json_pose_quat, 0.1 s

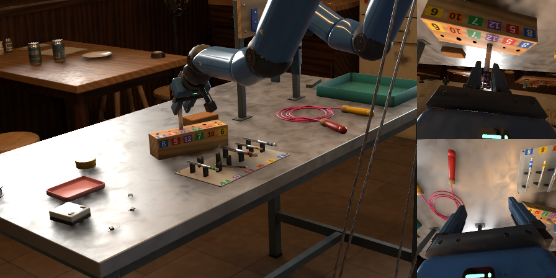R 530 -314 185, 0 0 -100, 0 100 0, 94. L 708 -59 126, 64 -28 -71, 41 91 0, 25. Camera -536 1305 628, 61 -73 -31, -77 -63 -6
{"right": {"position": [0.530, -0.314, 0.185], "rotation": [0.000, 0.000, -1.000, 0.000], "gripper": 0.094}, "left": {"position": [0.708, -0.059, 0.126], "rotation": [0.372, 0.192, 0.905, -0.078], "gripper": 0.025}}

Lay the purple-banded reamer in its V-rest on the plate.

{"left": {"position": [0.710, -0.059, 0.127]}}
